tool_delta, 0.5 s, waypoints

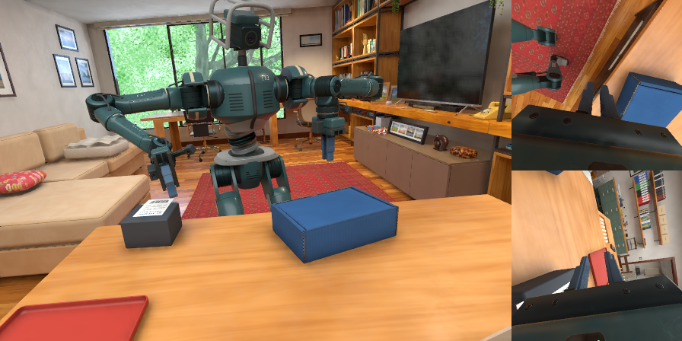R -230 232 681, 37 28 -89, 0 -95 -30, 28. L 208 232 876, 0 100 -1, 34 -1 -94, 14. Base. Camera 377, -2 29 96, 100 7 0

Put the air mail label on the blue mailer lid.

R500500500 L500500500 B375470501
